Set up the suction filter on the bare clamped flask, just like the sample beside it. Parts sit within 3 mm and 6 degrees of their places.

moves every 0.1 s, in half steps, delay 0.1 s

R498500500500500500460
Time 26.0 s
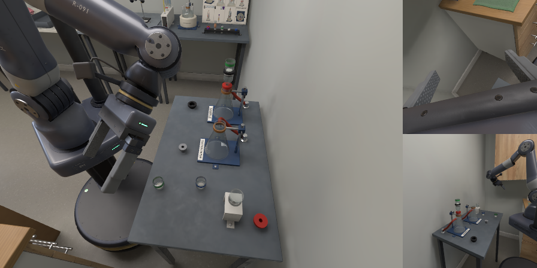C548 R453571290450559437435524573110e411495350

R512504499502496500460
R532512498506488502460
R554524498510478503462
R568534499514472503500
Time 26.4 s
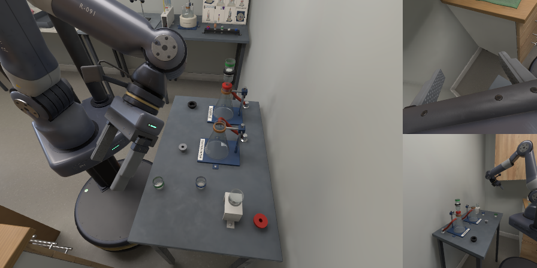C548 R458573290453560435431521569087e413495350

R574538498516468505500
R574540498518466505500
R568538499516466503500
R564536501516464503500
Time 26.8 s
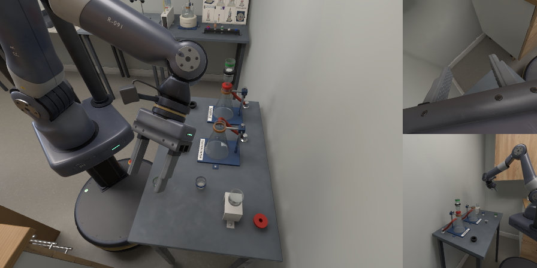C548 R474581289467567434416510553062e422499349

R562536501516466505500
R562536501518466505500
R560536501518466503500
R556536500516466503500
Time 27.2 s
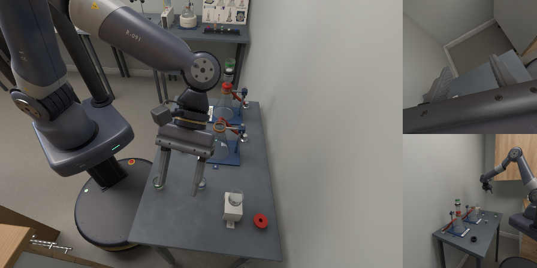C548 R488589290480574436405501530062e428502347

R556536500516464503500
R556536502518466503500
R556534502518466503500
R556536502516466505500
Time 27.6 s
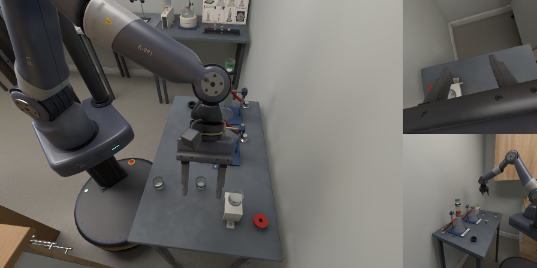C548 R501598290494582443400496505062e434506345

R554536502516466505500
R554536502516466503500
R554536502516466503500
R554536504516466503500
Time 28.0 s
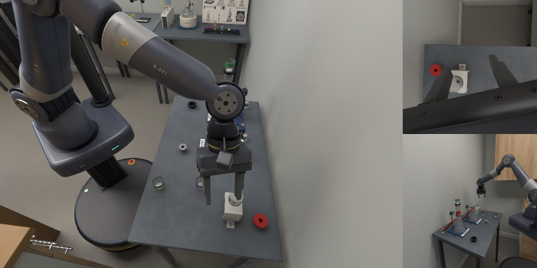C548 R513606290504588453402493479062e440511341

R556540504518466505500
R558540505518466505500
R558542505516466503500
R558542505516466503500
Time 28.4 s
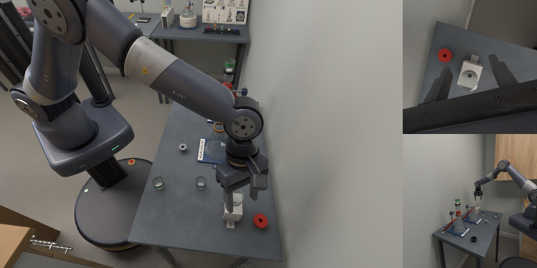C548 R526615291510594467411493454062e448519337

R560546505516464503500
R562550505516466503500
R556546502514470503500
R544540501512476503500
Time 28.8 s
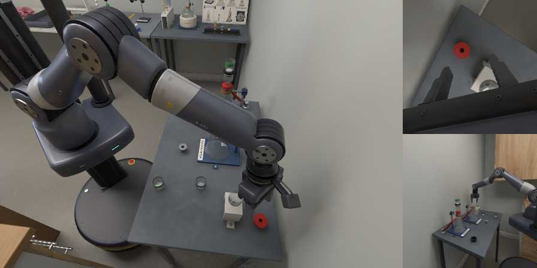C548 R540626292514597481426498433062e457533332

R526524502508486501500
hold
R500500500500498500500
hold
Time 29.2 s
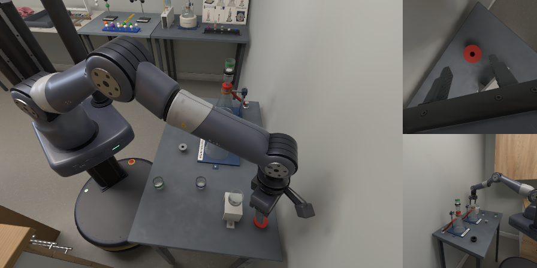C548 R545631292514598487432500427062e462543329

hold
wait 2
R496496502
R496494500
R496494500
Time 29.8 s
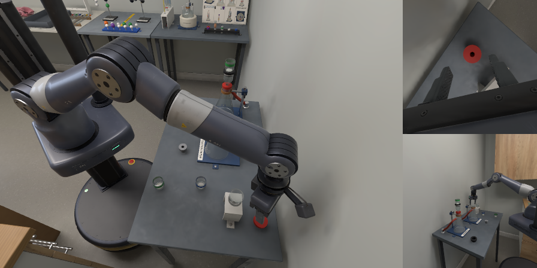C548 R545631292514598487432500426062e462543329

hold
hold
R498502500
R498516498
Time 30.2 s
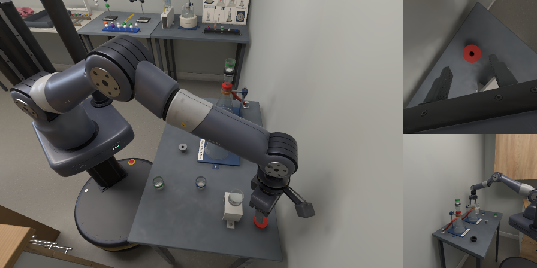C548 R545630292514598487432500426062e462543329

R498532496
R498544496
R500550494
R500552494
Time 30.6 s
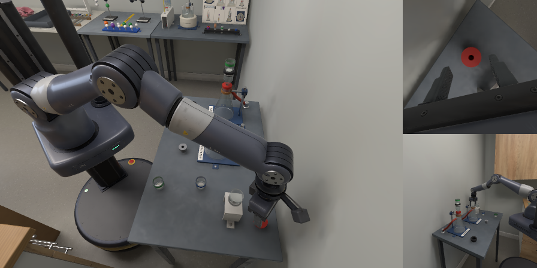C548 R545640291514598487432500426062e464549328

R502550496
R502542496
R500530496
R498516498
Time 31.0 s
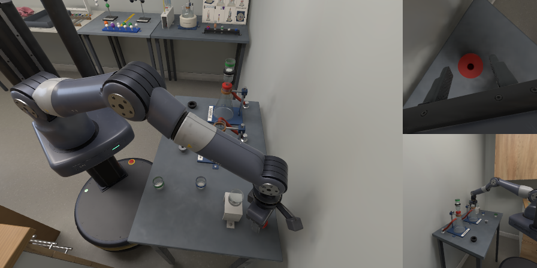C548 R546649290514598487432500426062e466554327

hold
hold
R498496500500502500461
hold
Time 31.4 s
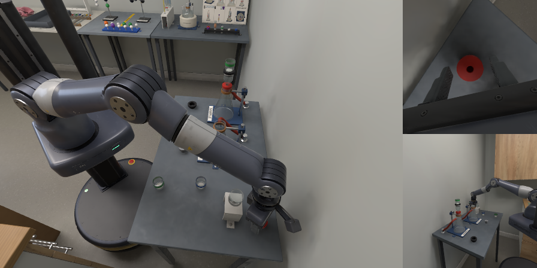C548 R546650290514598487432500426062e466556327

hold
hold
hold
hold
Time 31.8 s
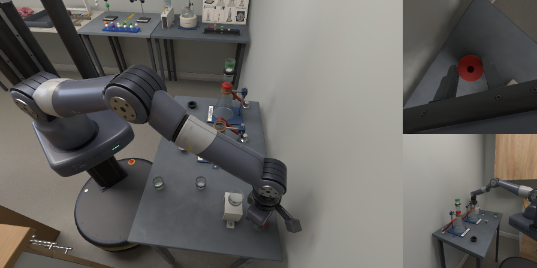C548 R546650290514598487432500427039e467556327

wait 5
R498500500
hold
hold
R496492500
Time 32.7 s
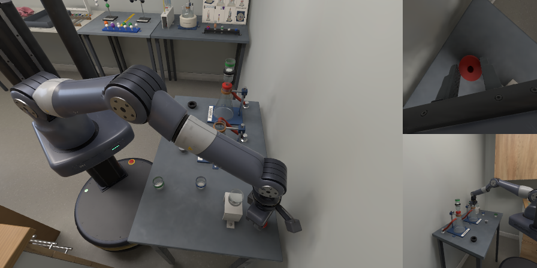C548 R546650290514598487432500427035e467556327

R496478502
R495454510500496498500
R492434523500492498500
R486426547500490500500
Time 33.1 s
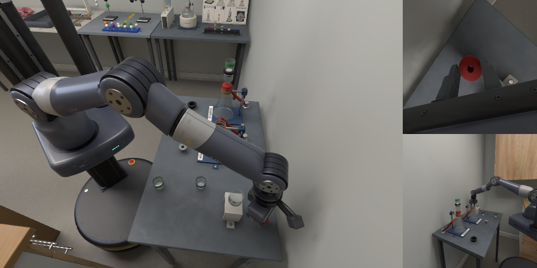C548 R546644292515598487433500426035e465552327

R481426569500488502500
R476430580500486500500
R474436582500486500500
R470436582500486500500
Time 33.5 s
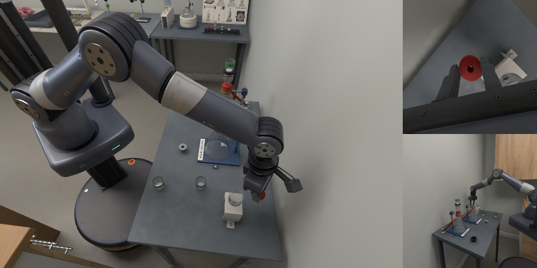C548 R542629306516598488440500420035e460536335

R468436580502484502500
R464434577502484500500
R460434579500484500500
R456440581500484500500
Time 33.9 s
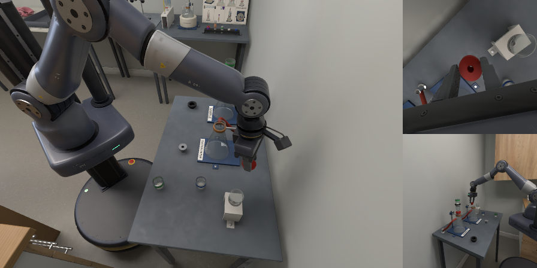C548 R535615324517598490450500413035e452521344

R454450581500484502500
R451458586502484500500
R453466591502486500500
R455474591500488500500
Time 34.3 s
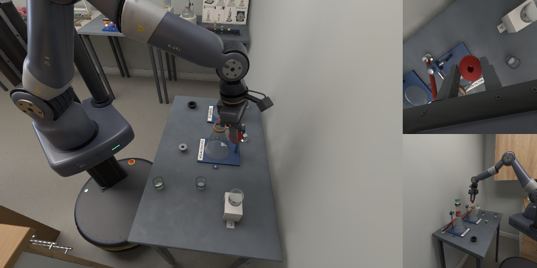C548 R526605342518598493461500408035e441510353

R455482589500488502500
R462490575502490502500
R474496556502492500500
R486500529
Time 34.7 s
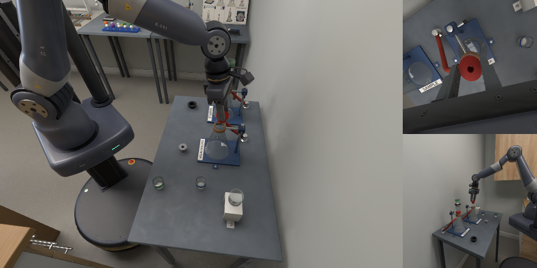C548 R518602360518598494468500405035e432504360

hold
hold
hold
hold
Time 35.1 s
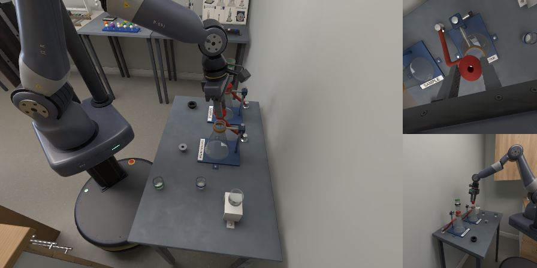C548 R517602362518598495469500405035e431503361

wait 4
R500506494
R501516488
R501518488
R501516492
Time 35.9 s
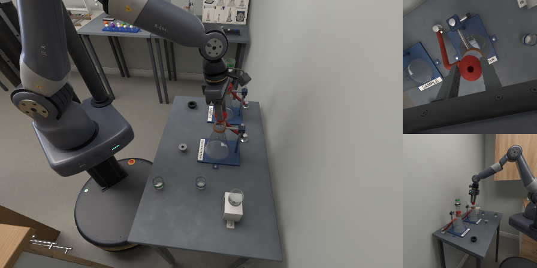C548 R517604361518598495469500405035e432504361

R500514498
R498512500
R498512500
R498512500
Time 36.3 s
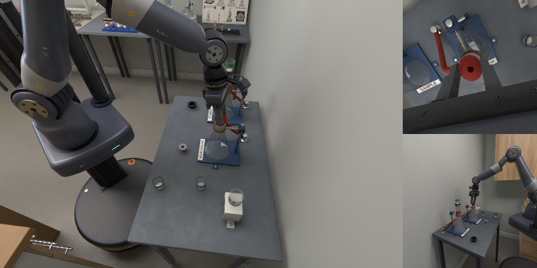C548 R517608360518598495469500405035e434505361

R498508500
hold
hold
hold
R498506498
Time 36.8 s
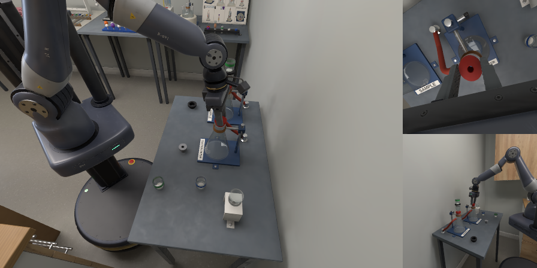C548 R517609360518598495469500405035e435505361

R498514498
R498518500
R498516500
R498516500
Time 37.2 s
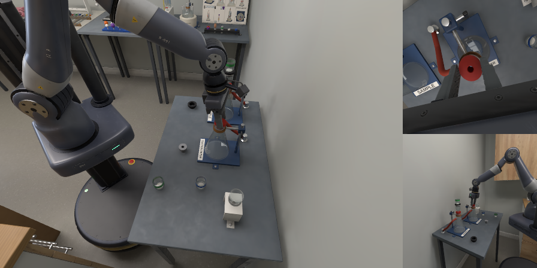C548 R517612360518598494469500405035e436506361

R498522500
R498524500
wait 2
R498516500
R498508500
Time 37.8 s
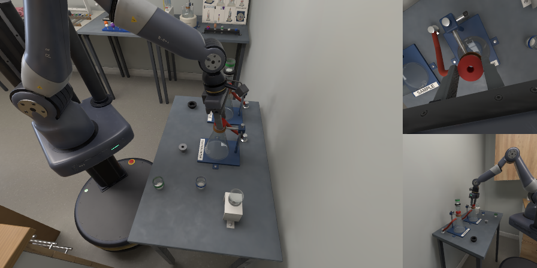C548 R517612360519598494470500405040e436506361

R498502500
R498498500
hold
hold
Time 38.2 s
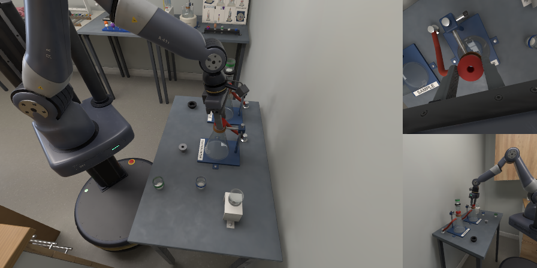C548 R517612360518598494470500405040e436506361

R498498500500500500519
hold
hold
hold
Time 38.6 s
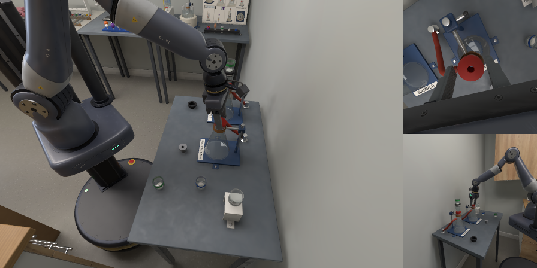C548 R517612360518598494470500405054e436506361

hold
hold
R495482486496506494500
R494466471493510487500
R494464449489514483500
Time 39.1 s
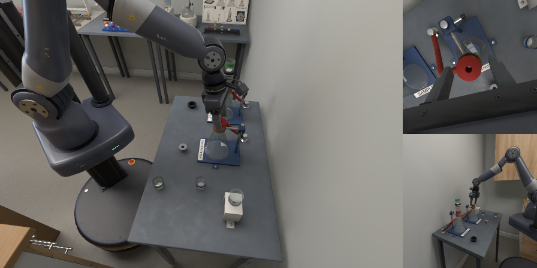C548 R517608357522597491466499406059e433504360

R493476431486516479500
R494490423484518475500
R494500425482520475500
R495512429482520475500
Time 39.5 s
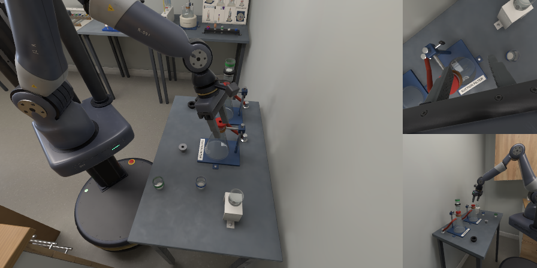C548 R516605344535591479455496411059e428501358

R497518434482518473500
R497524436484518475500
R499526436484520475500
R501530436484520475500
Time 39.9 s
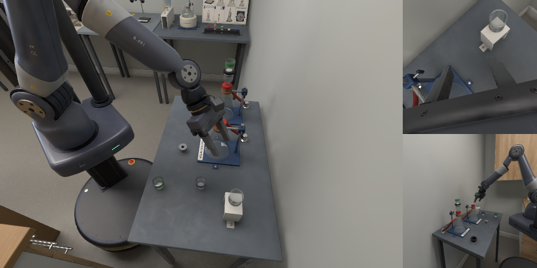C548 R516610330546580462442495418059e428501356

R501532436484520475500
R503530434484520473500
R507530434484518475500
R508526442488514479500
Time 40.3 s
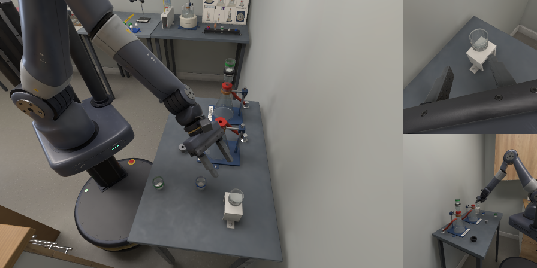C548 R516617316553565446430497428059e437507353

R510520455489510483500
R506508474495506490500
R501502490498502496500
hold
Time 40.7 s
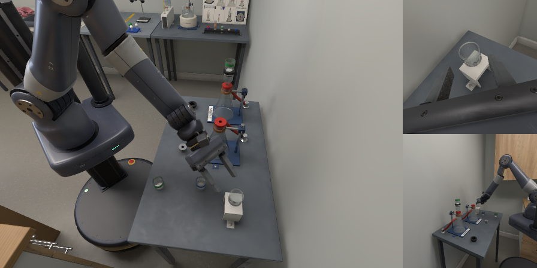C548 R518621308556556439426500433059e445513350

hold
R507508489
R518520475
R525528466
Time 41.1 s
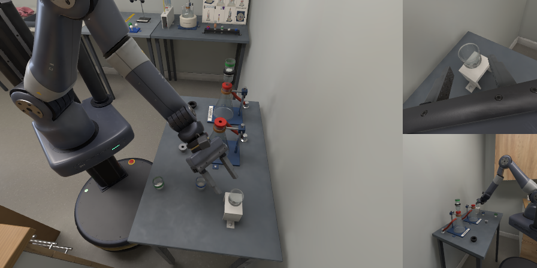C548 R519622306556556439426500433059e446514349

R527530464
R524526472
R518520477
R509510489
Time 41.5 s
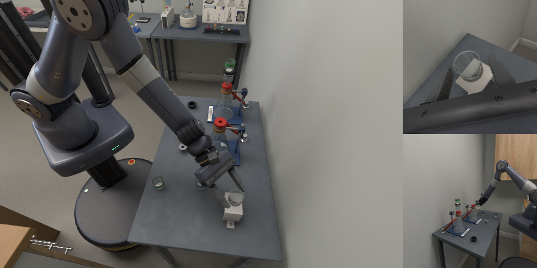C548 R525629299556556439426500433059e452521345

R500502496
hold
hold
hold
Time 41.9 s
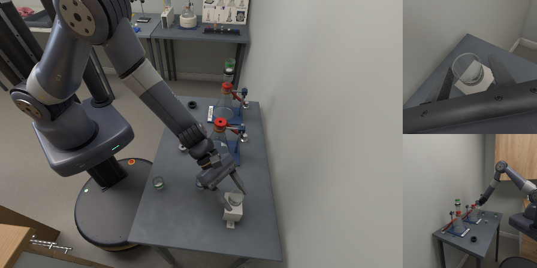C548 R526630298556556439426500433059e453522344

hold
R498498500500500500469
hold
hold
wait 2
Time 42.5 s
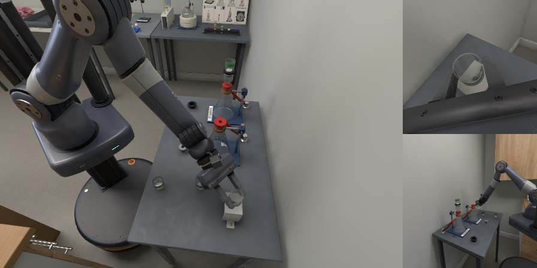C548 R526630298556556439426500433040e453522344

hold
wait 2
R498484500
R496468500
R496450500
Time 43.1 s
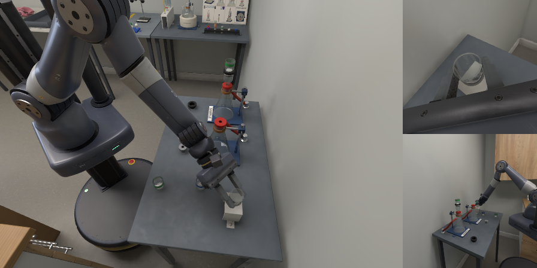C548 R526627298556556439426500433039e451520344

R498436500
R498424502
R496420504
R494422522500494500500
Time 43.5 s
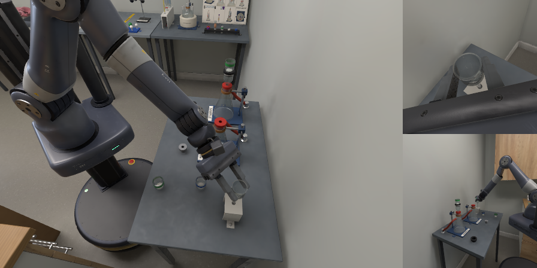C548 R526611299556556439426500433039e442511346

R495430542500488500500
R493436562498482500500
R490442577500478500500
R489446585500478498500
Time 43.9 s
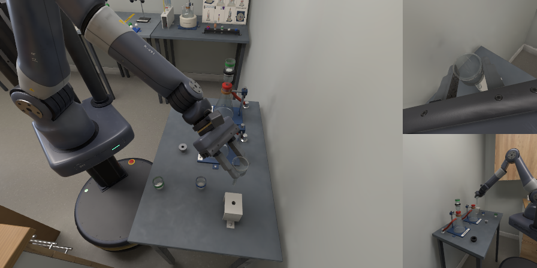C548 R525598311563556446435500424039e430503352

R489448587500476498500
R489458591500474500500
R487464593500474500500
R487474595500476500500
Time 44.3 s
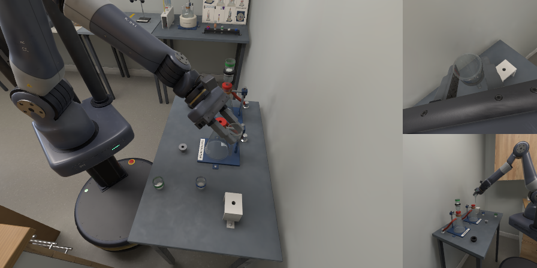C548 R523589329571556457448500415039e422498357

R487480595500476500500
R489486595502478500500
R489488593502480500500
R490492575500484500500
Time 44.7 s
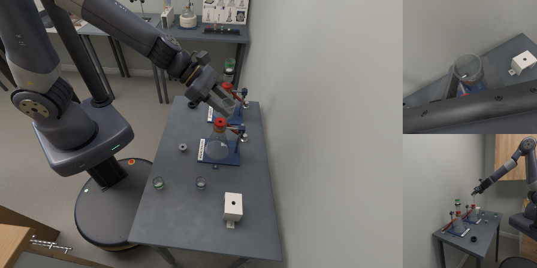C548 R521585350577556469463500407039e414495361

R490498553500490500500
R494500526
R497498508
hold
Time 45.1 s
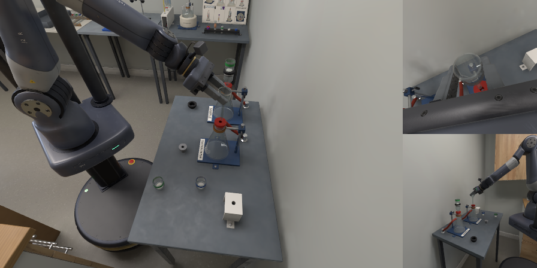C548 R520585360579556474469500405039e412495364

R498498498500498500500
hold
hold
hold
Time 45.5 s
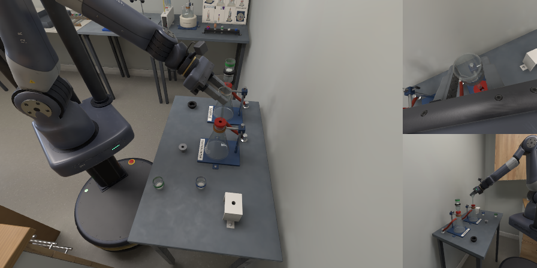C548 R520585360579556475470500405039e412495364

R496500498
R492504497
R494506498
R496508498
R498510498
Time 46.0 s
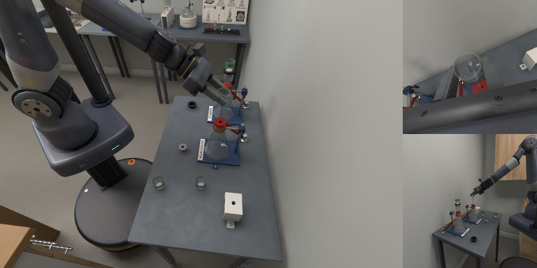C548 R519586360579556475470500405039e412495364

R498510498
R498508498
R498508498
hold
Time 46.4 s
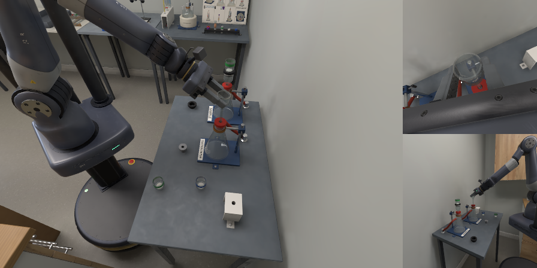C548 R519588360579556475470500405039e413495364

R498500500
R498498500
hold
R498500500
R498510500
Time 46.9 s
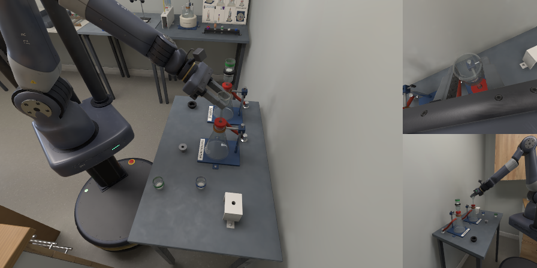C548 R519589360579556474470499405039e414495364

R498524500
R498534500
R498540498
R498538498
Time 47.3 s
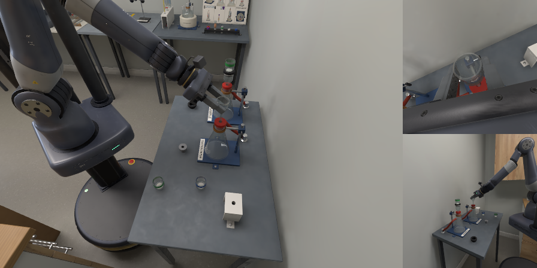C548 R519594360579556474470499405039e418497365

R498536500
R498528500
R498520500
R498510498
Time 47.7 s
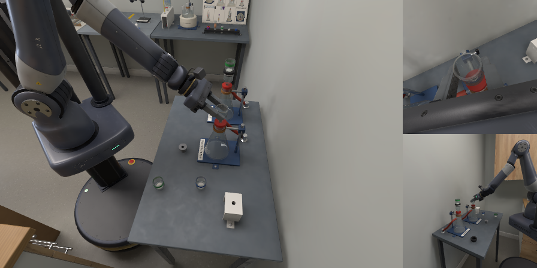C548 R519602360579556475470500405039e424499366

hold
hold
R498498498
hold
hold
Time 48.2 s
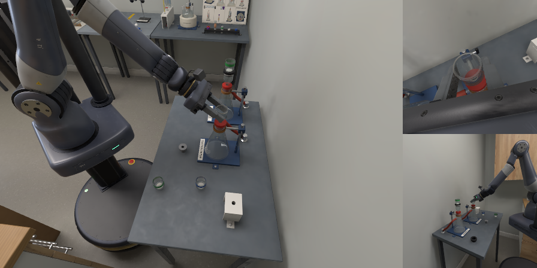C548 R519602360579556475470500405039e425500366

hold
R498498500500500500518
hold
hold
